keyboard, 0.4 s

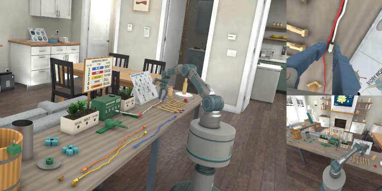R 247 699 2628, -11 99 4, -92 -12 38, 24. Base. Camera 743, 3 25 97, 99 -11 0

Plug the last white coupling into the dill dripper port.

> f1 w1
